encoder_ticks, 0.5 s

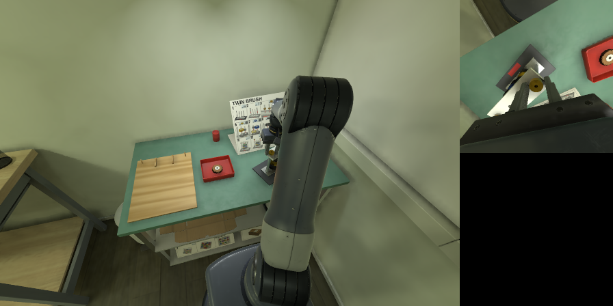R joints 25 36 80 0 64 165, 493 -202 983, 0 0 -100, 18 98 0, 34. Torso joints 516. Base. Head -16 46. Camera 19 131 1543, 67 -19 -72, -28 -96 0
2334,2460,2961,2050,2773,3930,34,516,0,0,2048,1866,2571

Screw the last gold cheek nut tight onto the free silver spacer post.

2334,2460,2961,2048,2774,3652,34,516,0,0,2048,1864,2570
